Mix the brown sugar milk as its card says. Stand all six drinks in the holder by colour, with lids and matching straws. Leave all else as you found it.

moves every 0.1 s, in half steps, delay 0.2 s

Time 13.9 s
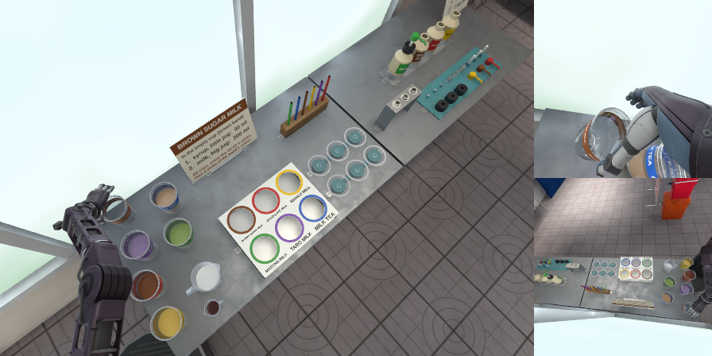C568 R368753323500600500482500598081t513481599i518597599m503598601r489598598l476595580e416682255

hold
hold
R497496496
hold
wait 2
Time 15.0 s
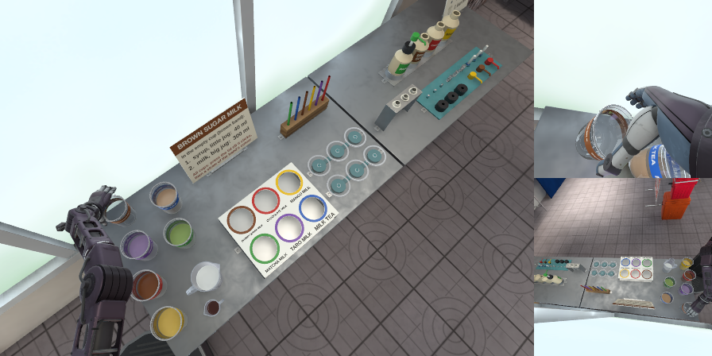C568 R369758322500600500482500598081t513481599i518597599m503598601r489598598l476595580e416686255

R497508496
hold
hold
hold
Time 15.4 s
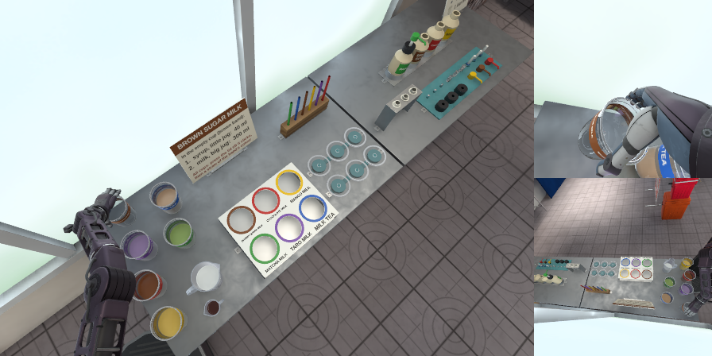C568 R369764323500600500482500598081t513481599i518597599m503598601r489598598l476595580e415691255

Rt496501500m500492502r500491503
Rt496509504m500491502r499491503
Rt497510504m499490502r498490503
Rt500509504m499492502r498490502
Rt502517505m499492502r499490502
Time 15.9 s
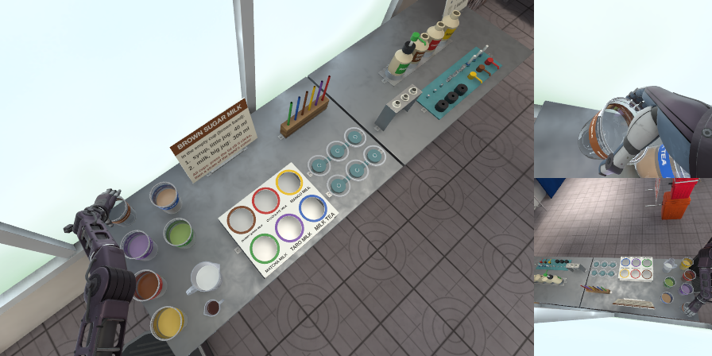C568 R369764323500600500482500598081t509485601i518597599m503591602r489590600l476595580e415691255

Rt500518505m500491501r500490501
Rt498519504m500490501r500490501
Rt498520504
Rt498521504
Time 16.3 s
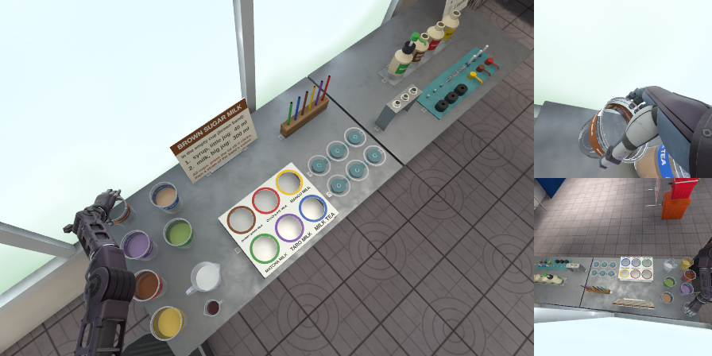C568 R369763323500600500482500598081t511489603i518597599m502589603r487585601l476595581e415691255

hold
Rt498518503
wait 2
R498474498
R499442496
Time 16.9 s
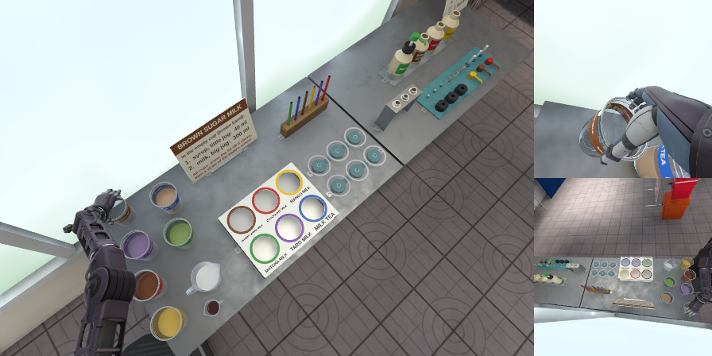C568 R369763323500600500482500598081t511492604i518597599m501589603r486585601l475595581e415691255

R503406495
R511390492502502502500
R527384489500504500500e546422496
R542390485500508500500e551420491
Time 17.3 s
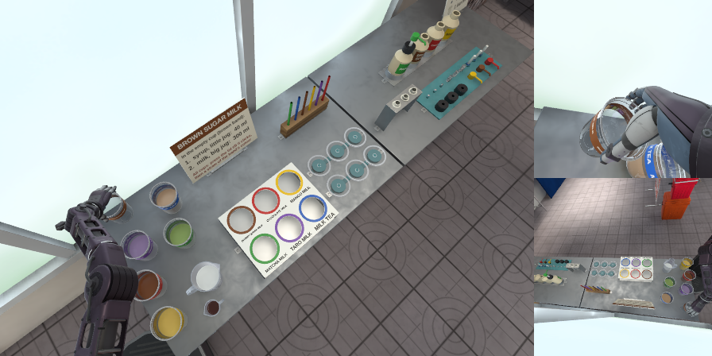C568 R370751323500600500482500598081t512493604i518597599m501589603r486585601l475595581e419684255

R563404479500510500500
R581420474500514500500
R596438469498516500500
R604454468498518500500
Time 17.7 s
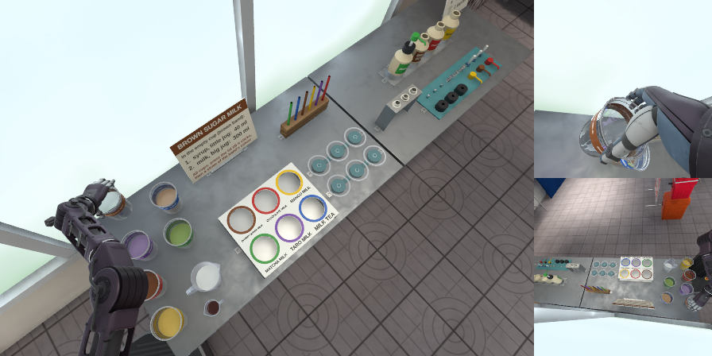C568 R380730320500600501488499599081t512493604i518597599m501589603r486585601l475595581e430669254

R612468464500518500500e592474458
R612474464500518498500e586480455
R614476464498520498500e586488448
R612476464498520500500e582498447
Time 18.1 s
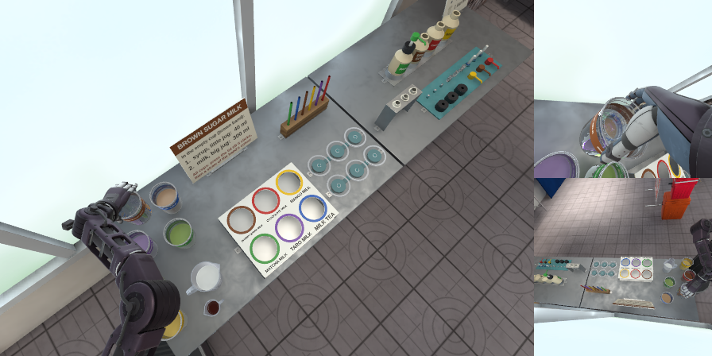C568 R401721313499600501500499600081t512493604i518597599m501589603r486585601l475595581e449662246

R612478466500520500500e581510443
R612478466500518500500e579520440
R612480464500518498500
R612486464500518498500
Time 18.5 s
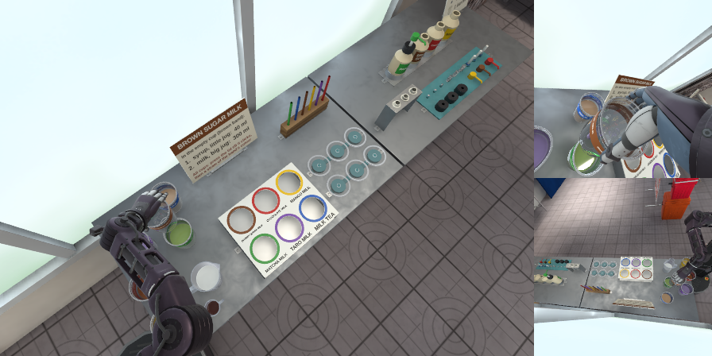C568 R424717307499600501514499599081t512493604i518597599m501589603r486585601l475595581e466661236

R610504465500520498500
R604526468498518500500
R585560475498514500500
R564588481500512500500
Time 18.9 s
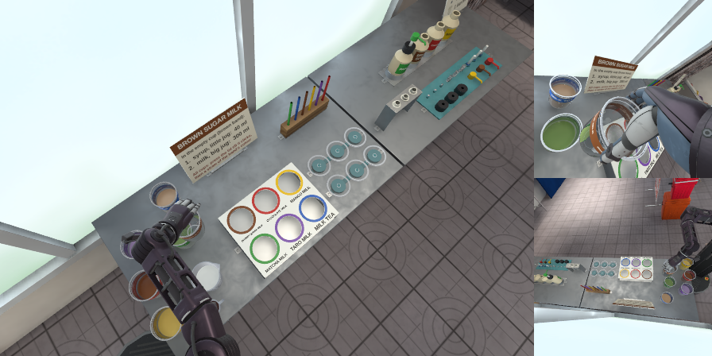C568 R447716300500600501527499596081t512493604i518597599m501589603r486585601l475595581e480666223

R537608490
R517616495500504498500
R504618497
R498616498
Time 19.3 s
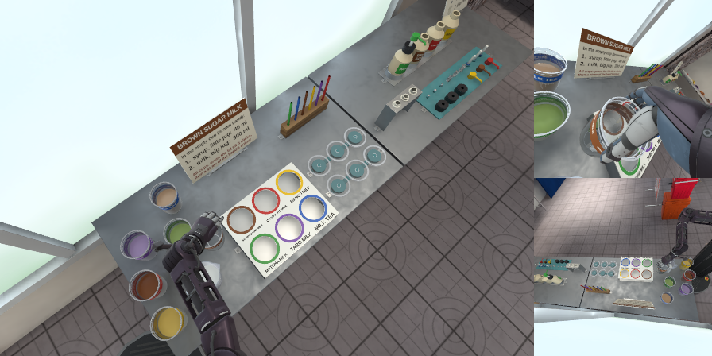C568 R459734297499600501533500594081t512493604i518597599m501589603r486585601l475595581e485674216

R496604499
R498588498
R498562500
R498540500
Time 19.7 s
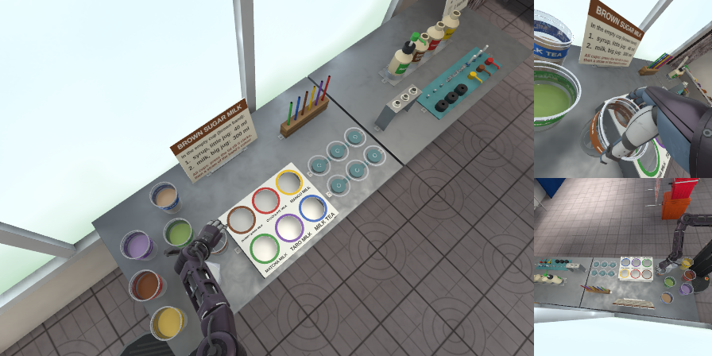C568 R459757297500600500534500594081t512493604i518597599m501589603r486585601l475595581e482681222

R498518498
R497506496
hold
hold
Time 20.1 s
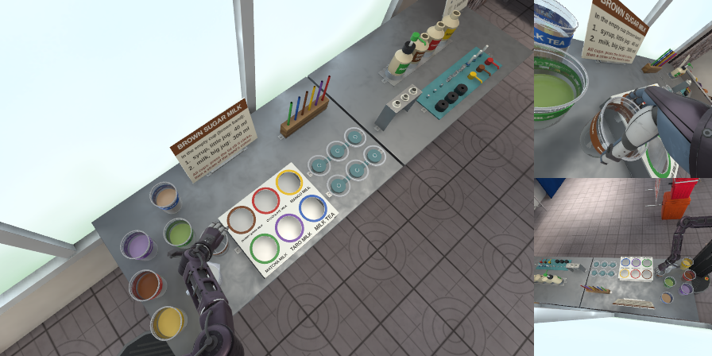C568 R459763297500600501534499594081t511493604i518597599m501589603r486585601l475595581e480684224

Rt495491496m500509498r499509498
Rt495484493
Rm500510498r498509497
Rt499488494m500506499r499508497
Rm501502500r500505499
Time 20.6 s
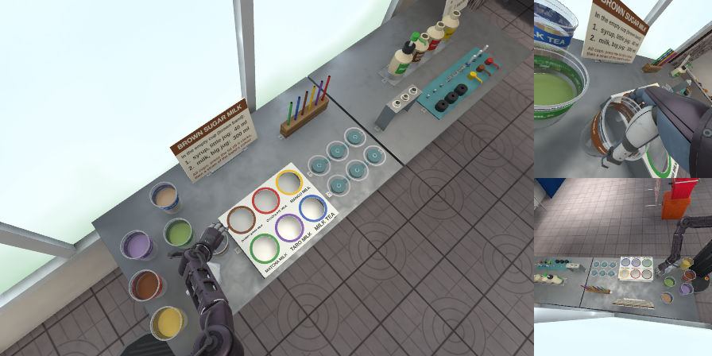C568 R459764297500600500534500594081t508487602i518597599m501595602r486591600l475595581e480684224

Rt500495497m502500501r502502500
Rm502499502r502500501
Rt500499499r502501500
Rm501500501
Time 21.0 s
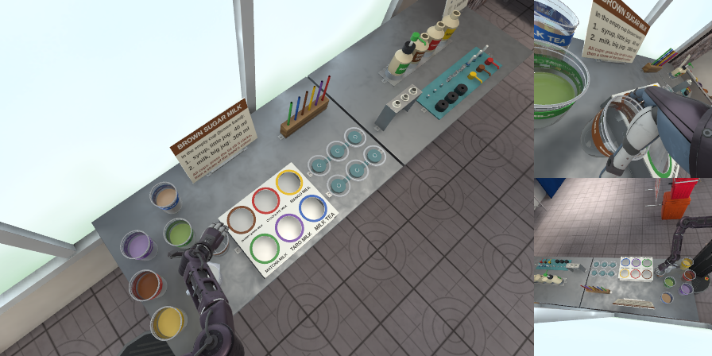C568 R459764297500600500534500594081t507475596i518597599m502600602r487598598l475595580e480684224

hold
hold
R498474498
R498452498
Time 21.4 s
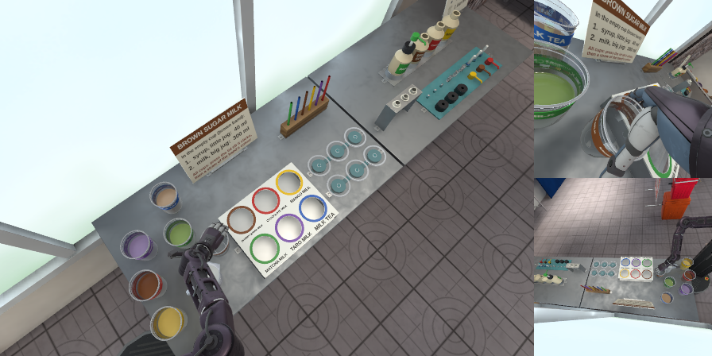C568 R459764297500600500534500594081t507475595i518597599m503600603r488599598l476595580e480684224

R500458498
hold
hold
hold
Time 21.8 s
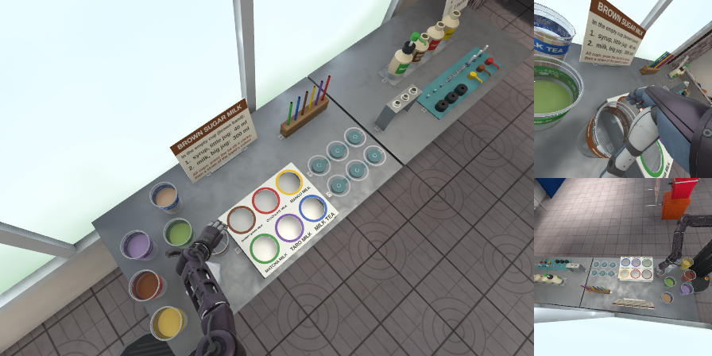C568 R459758297500600501534499594081t507475595i518597599m504600603r488599598l476595580e482682222

hold
Rt502500501i500507495m500504494r501507494l500506495
Rt506494494i500512491m500511488r502512490l499509491
hold
Rt503494493i500507494m500507493r501506494
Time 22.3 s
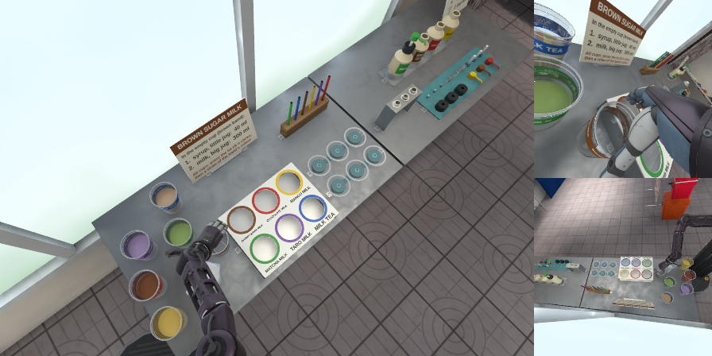C568 R459758297500600500534500594081t507475596i518598599m504600602r488600597l476596580e482682222

Rt501498497m500503497l499503496
hold
hold
hold
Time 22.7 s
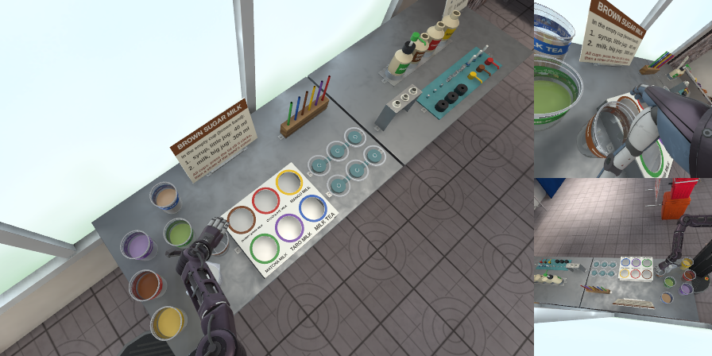C568 R459758297500600500534500594081t513469589i518610590m503611591r490610588l475604571e482682222

hold
R498484498
R498472498
R498474498
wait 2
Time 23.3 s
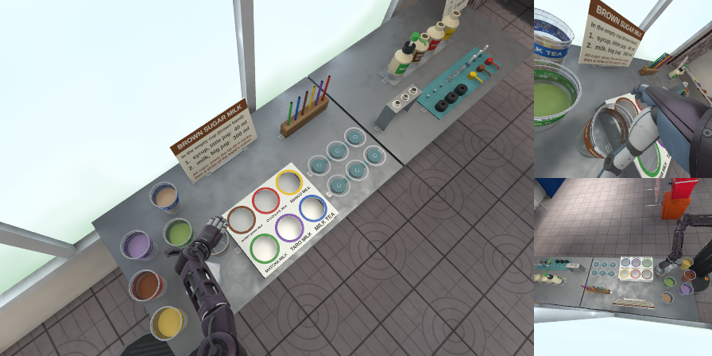C568 R459755297500600501534500594081t513469589i518610589m503611591r490611588l475604571e482682221

hold
hold
B499499501
B494494505
B485485512
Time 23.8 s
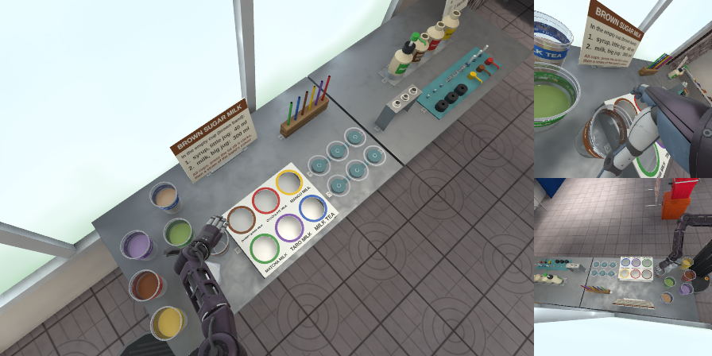C568 R459754297500600500534500594081t513469589i518610589m503611591r490611588l475604571e483681221

B474475520
B465466527
B459460532
B457457534
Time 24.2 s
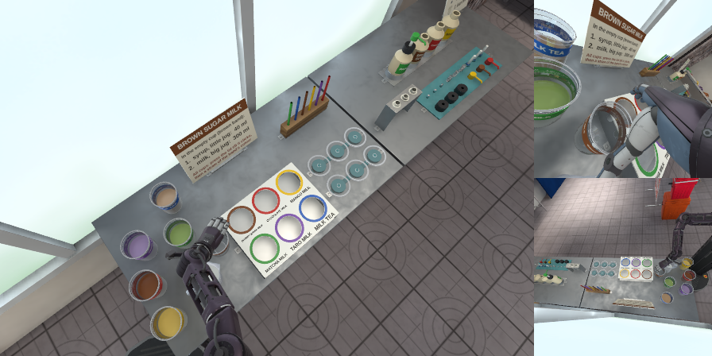C568 R461754294500600500530500595081t513469589i518610589m503611591r490611588l475604571e487681220

B458458534
R496500501 B462462530
B468469525
B478479518
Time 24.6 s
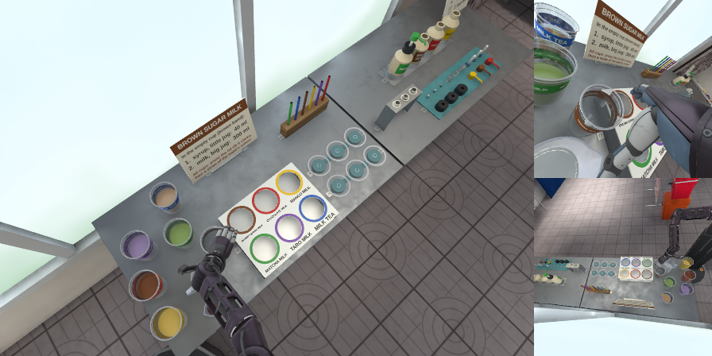C568 R469754287500600501520500598081t513469589i518610589m503611591r490611588l475604571e500681216

R494500501500500500500 B489489509
B495493503
B493488503
B484476506
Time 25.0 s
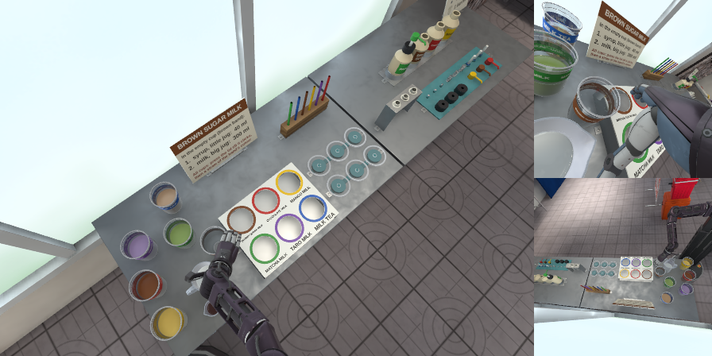C568 R472754284499600501516499599081t513469589i518610589m503611591r490611588l475604571e508681215

B475464509
B469455511
B466450512
B464447513
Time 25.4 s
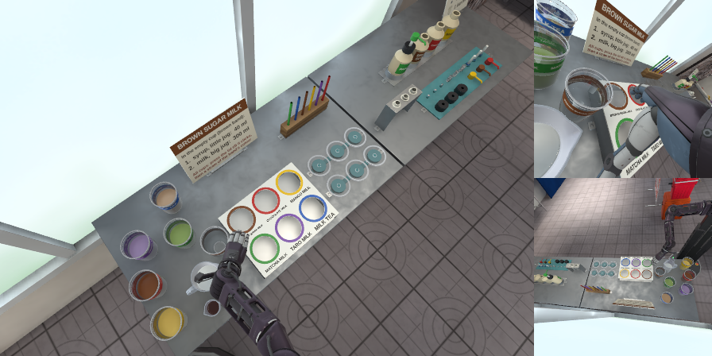C568 R481754283500600500514500599081t513469589i518610589m503611591r490611588l475604571e518681213

B465448513
B467451512
B472458510
B478468508
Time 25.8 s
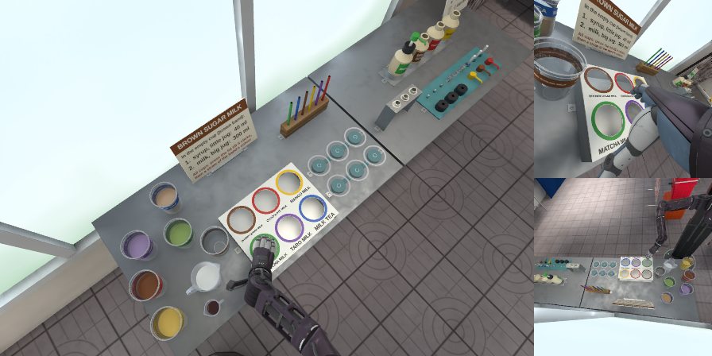C568 R502754279499600500510500599081t513469589i518610589m503611591r490611588l475604571e540681211

B485479506
B493490503
hold
hold
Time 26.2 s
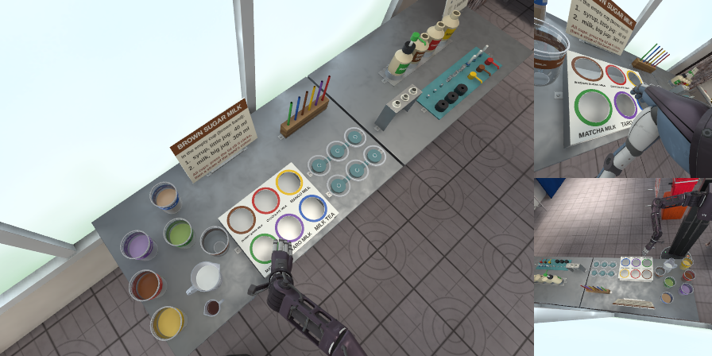C568 R514754277499600501508499600081t513469589i518610589m503611591r490611588l475604571e554681211

hold
hold
hold
hold
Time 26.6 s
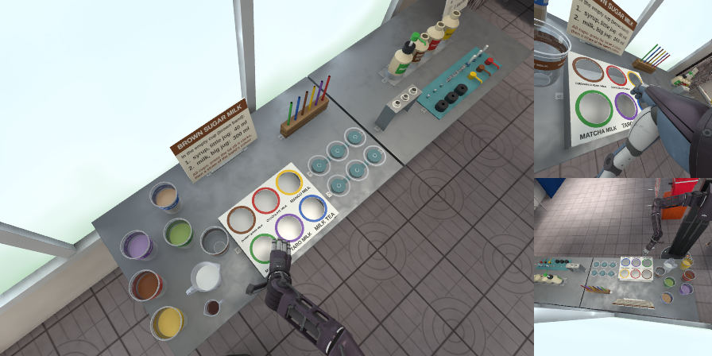C568 R512754278500600500508500600081t513469589i518610589m503611591r490611588l475604571e555681211

hold
hold
R477498484502486498500t500505505i500489508m500489508r500490508l502490510
R456498469503470495500t500512509i500488509m500488509r500489509l502489511
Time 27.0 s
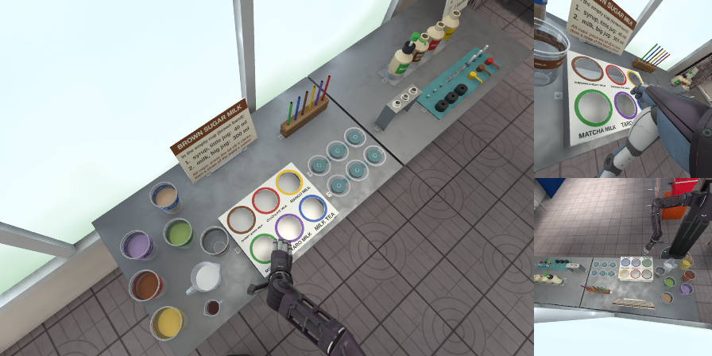C568 R513754278499600500508500600081t513469589i518610589m503611591r490611588l475604571e555681211

R446496459503462495500i500489509m500488509r500488509l501489510
R444496459503460495500t500508506i500490507m500488508r500488508l500490508
R444496459503462495500t500504503i500489507m500488506r500487506l500487508
R444498461501462496500t500503502i500487506m500487504r500487504
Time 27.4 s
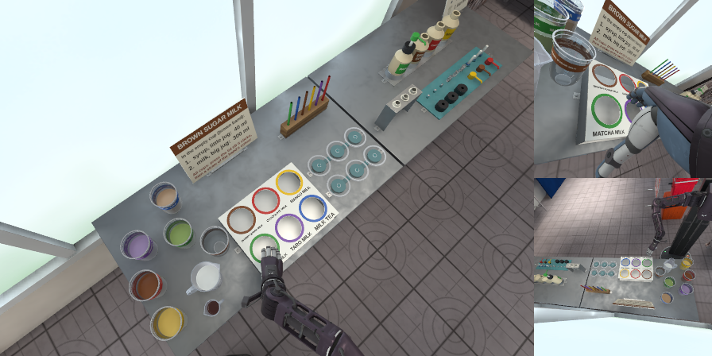C568 R505754272502600502488498599081t513479597i518599599m504599600r490599597l476593583e556681210

R444496461501462496500t500504502i500487503m500488501r500488501l501496502
R444496461503462495500t500507503i500489501m500494500r500494500l500498501
R444496459503462495500t500508504i500494500m500495500r500495500
R446498459503460495500t500512503m500496500r500497500
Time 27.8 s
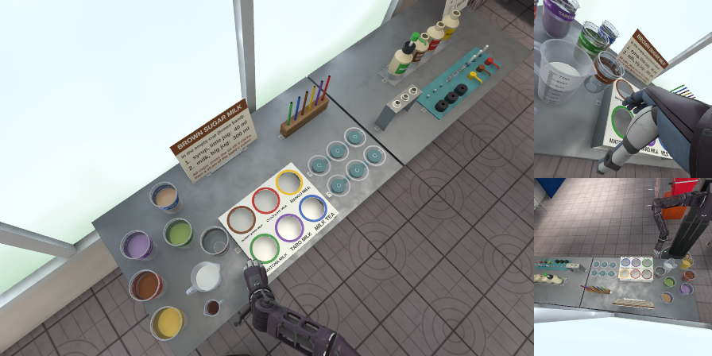C568 R494753264504600505462497593081t513484601i518583605m504583605r490583602l477581589e555682211

R446498461501460496500t500511502i500499500
R446498461501462496500t500503500i500498500m500499500
R444496461503462495500t500505502i500495501m500497501
R444496459503462495500t500502500i500499500m500499500
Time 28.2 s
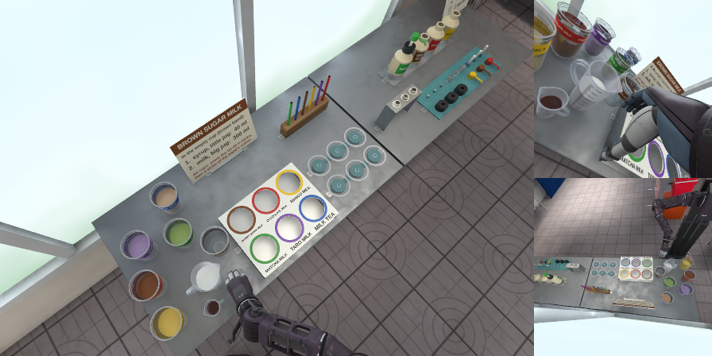C568 R483753257506599508438497579070t513497604i518579605m504579605r490580602l476580590e553681212

R444496459503462495500t500504500i500501500
R446498461503462495500m500501500
R446504461503462495500i500502500
R446516461501462496500
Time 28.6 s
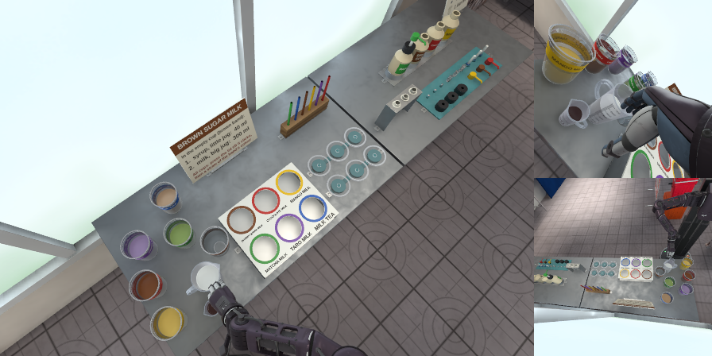C568 R473752249507599513420498560065t513500605i518577605m504578605r490580602l476580590e549681216

R453546465501468496500e456512526
R463568472501474496500
R479554483502484498500
R491520493
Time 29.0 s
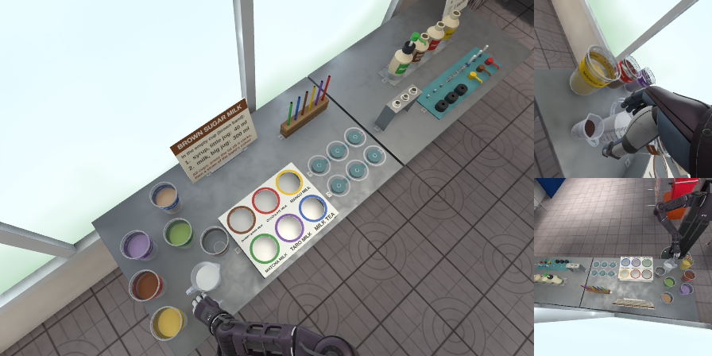C568 R463759242506599516408500538066t513500604i518579605m504579605r490580602l476580590e541681220

hold
hold
hold
R502530502500502500500
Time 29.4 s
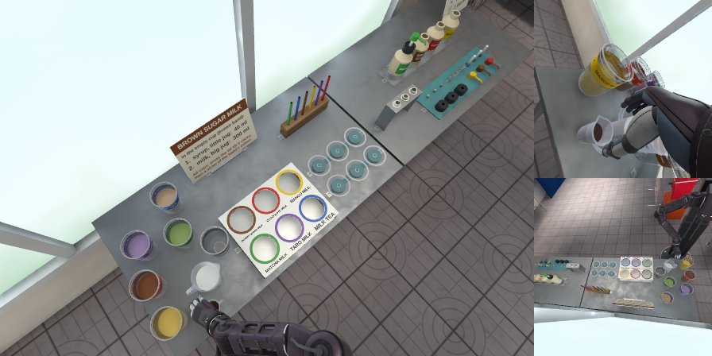C568 R461763241506598517406500534066t513500604i518579605m504579605r490580602l476580590e537685222

R505562505500504500500
R505576507
R501568508
R501554504
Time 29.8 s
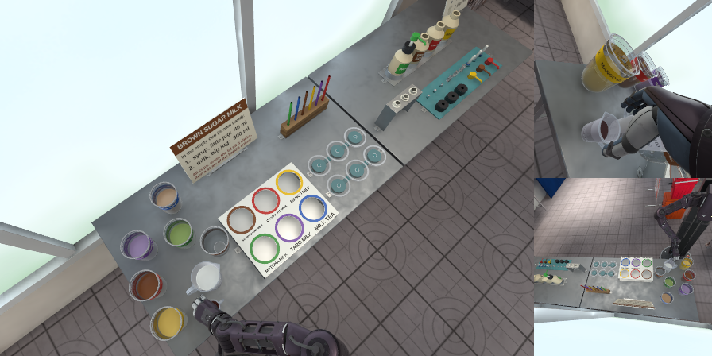C568 R462771242506598516406500535066t513500604i518579605m504579605r490580602l476580590e537689222

R500538502
R500520500
hold
hold
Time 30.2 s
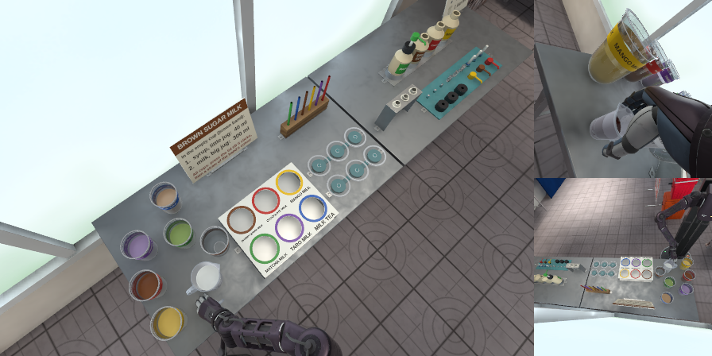C568 R462781243506598516407500536066t513500604i518579605m504579605r490580602l476580590e534697222

R500498498
hold
Rt502512501i500492501m500492500
Rt502516501i501492501m499495501
Rt501515501i502492500m499492499
Rt501515500i502492500m499492499
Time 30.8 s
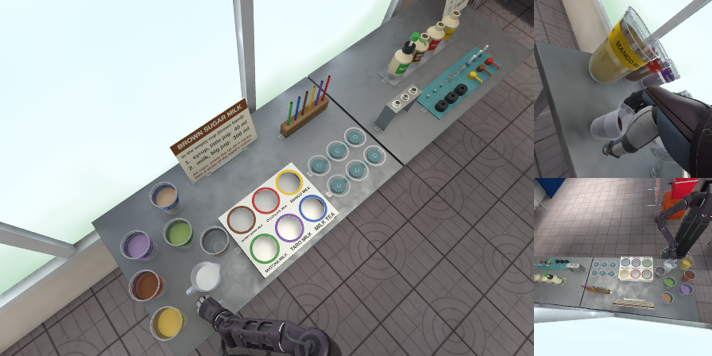C568 R462782243506598516407500536058t513505605i518575606m504575605r490580602l476580590e534698222

Rt501515499i501492500m500492499
Rt501515499i500492500m500492499
Rt500515498i500492499
Rt498515498
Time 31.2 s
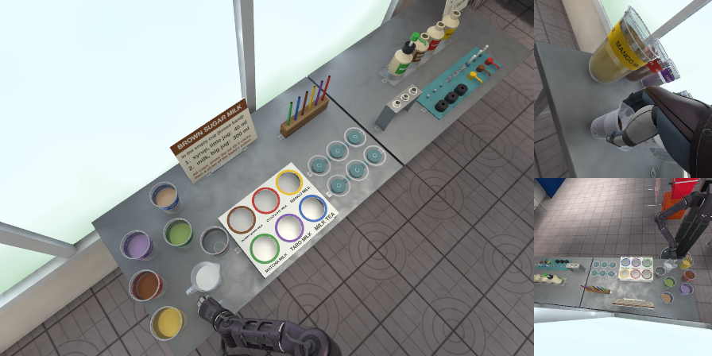C568 R462782243506598516407500536040t515517606i520569606m503570605r490580602l476580590e534698222

Rt497515498
hold
Rt499516498
hold
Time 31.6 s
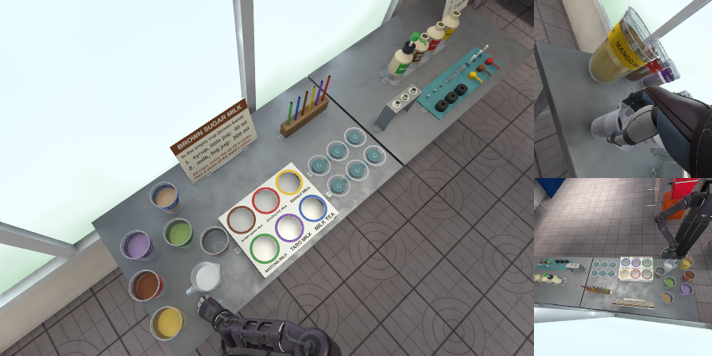C568 R462782243506598516407500536040t513517607i521568606m502570605r490580602l476580590e534698222

hold
hold
hold
R498502500
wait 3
R498484500
R498466498
R498438498e513452502
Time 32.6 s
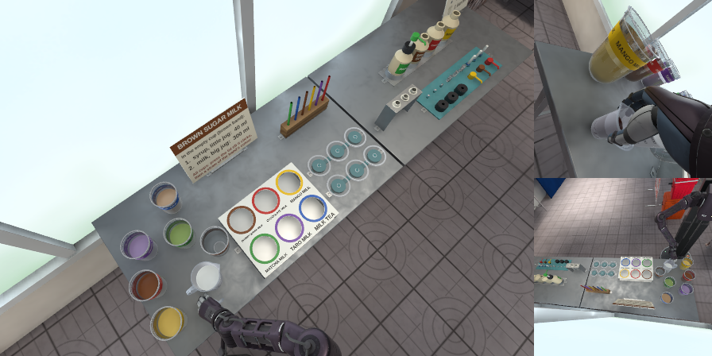C568 R462782243506598516407500536040t512517607i521567606m502570605r490580602l476580590e534698222

R500416498e516434501
R500402498
R500402498
R500402498e526452487
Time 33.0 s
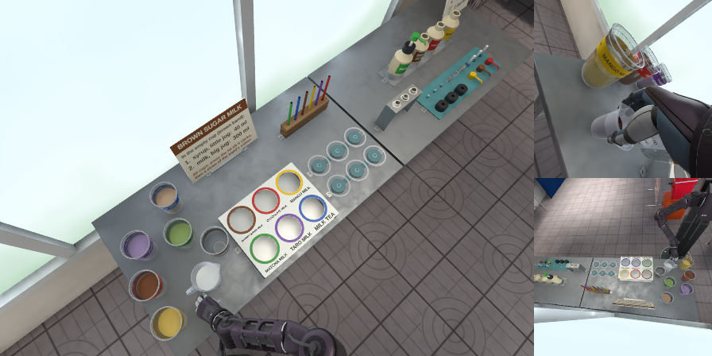C568 R462771243506598516407500536040t512517607i521568606m502570605r490580602l476580590e536689222

R500402500
R502406510502500498500
R502412526503500495500
R507432550508500490500e499472496
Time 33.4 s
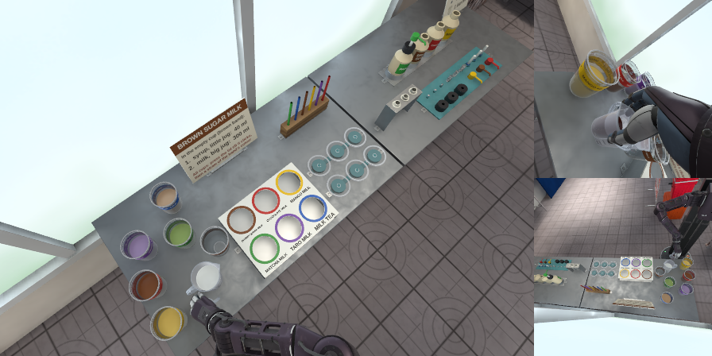C568 R462751243506598516407500536040t512517607i521568606m502570605r490580602l476580590e541679220

R510452571512498486500
R512474583513498483500
R511484589515500483500
R514494591515500483500
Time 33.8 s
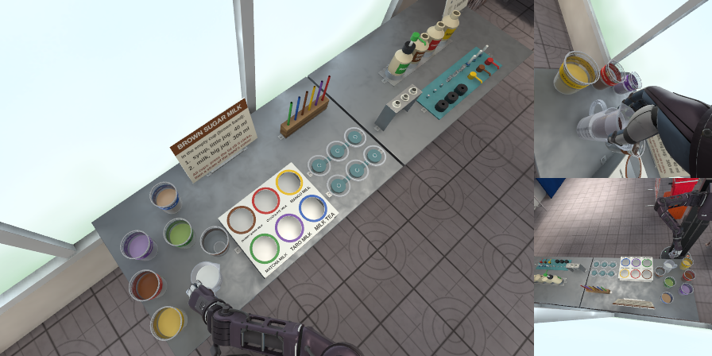C568 R464737252512597521406504535040t512517607i521568606m502570605r490580602l476580590e542672219

R516494591515500483500
R516492591515500481500
R513492589517500481500e456492516
R513492589517498483500e454496516
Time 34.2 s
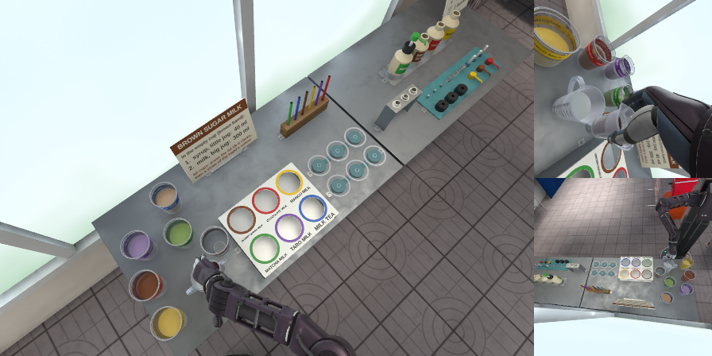C568 R467735272523593530407511535040t512517607i521568606m502570605r490580602l476580590e535670222

R513494589517498483500e452504516
R515500589515500483500e448514517
R514514583515500483500e444524518
R509542563512500488500
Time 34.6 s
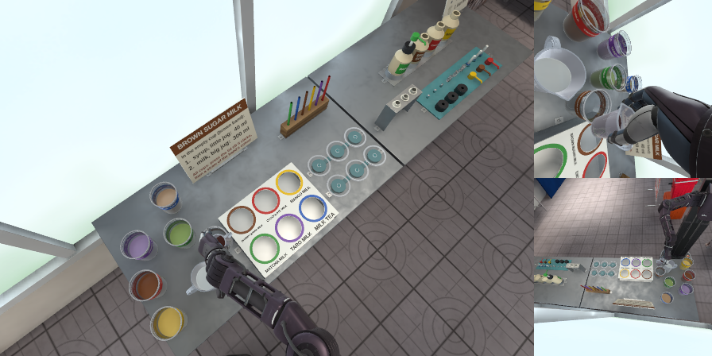C568 R471734291533585540409519536040t512517607i521568606m502570605r490580602l476580590e526669226

R505562540509498492500
R503550518505500495500
R501520504504500497500
hold
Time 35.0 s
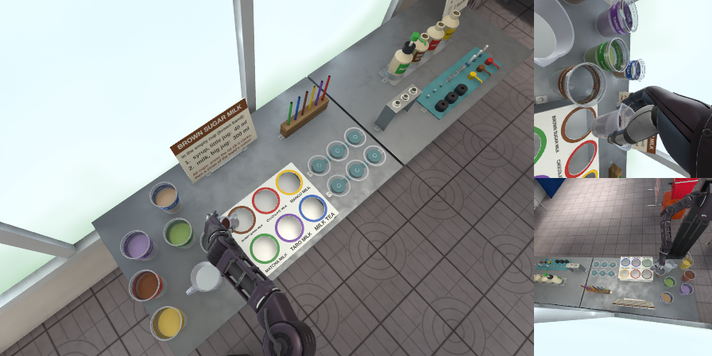C568 R473741305541579546411524538040t512517607i521568606m502570605r490580602l476580590e516676229

hold
hold
hold
R499498496
